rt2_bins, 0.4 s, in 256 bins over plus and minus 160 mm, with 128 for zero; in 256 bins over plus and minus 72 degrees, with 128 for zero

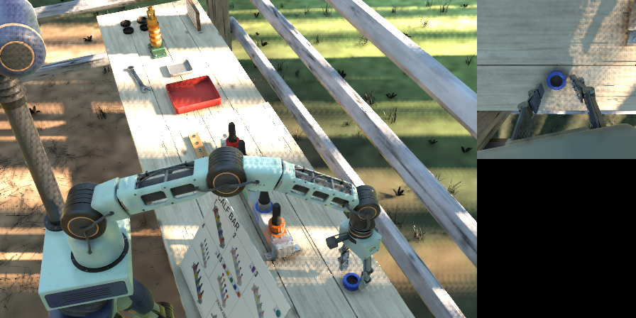R 698 -113 50, 0 0 -100, -39 92 1, 66. Base. Camera 272 -948 1268, 11 75 -65, 98 -19 -5

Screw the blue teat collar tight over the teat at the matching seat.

0 128 128 112 128 128 127 133 128 128 128
